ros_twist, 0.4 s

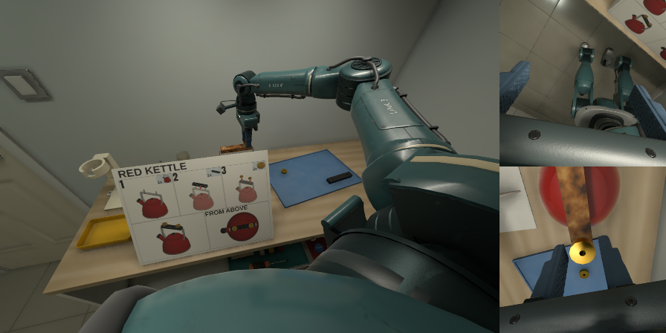R 549 -342 197, 0 0 -100, 96 -29 0, 35. L 357 215 499, 0 0 -100, 0 -100 0, 110. Base. Head -34 43. Camera 98 -47 565, 60 -41 -68, -57 -82 0

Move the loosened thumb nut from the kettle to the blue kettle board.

right_twist: {linear: {x: 0.000, y: -0.001, z: 0.000}, angular: {x: -0.01, y: 0.00, z: -0.90}}
right_gripper: {position: 0.019}
left_twist: {linear: {x: 0.000, y: 0.000, z: 0.000}, angular: {x: 0.00, y: 0.00, z: 0.00}}
left_gripper: {position: 0.110}
cmd_vel: {linear: {x: 0.000, y: 0.000}, angular: {z: 0.000}}
head: {pan: 0.00, tilt: 0.00}
